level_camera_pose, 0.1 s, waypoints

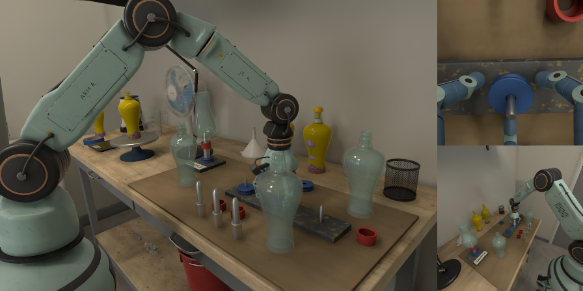R 136 380 710, -1 100 0, -16 0 99, 68, tips 0 -42 147, 37 21 147, -37 21 147. Base. Camera 419, -2 29 96, 100 7 0
R534595428499600500484500599068t500500500i500500500m500500500 B500500500

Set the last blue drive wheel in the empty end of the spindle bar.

R538588432500600500483500598071t500498500i500501499m499501500
